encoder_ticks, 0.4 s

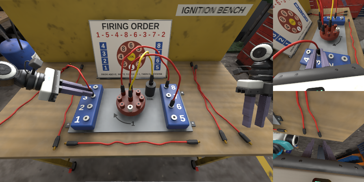R joints 105 60 -125 81 111 -109 15, 326 -446 83, -64 -1 -77, 2 -100 0, 38. L joints 103 74 -121 107 136 -39 -67, 470 217 98, 26 -71 -65, -94 -35 0, 17. Torso joints 376. Base. Head 0 50. Camera 146 0 490, 64 0 -77, 0 -100 0
3237,2735,631,2967,3314,813,2220,38,3219,2893,672,3264,3593,1606,1283,17,376,0,0,2048,2048,2618

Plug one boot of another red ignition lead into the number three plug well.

3236,2732,631,2964,3315,812,2219,38,3193,2888,673,3257,3597,1622,1262,0,375,0,0,2048,2047,2617
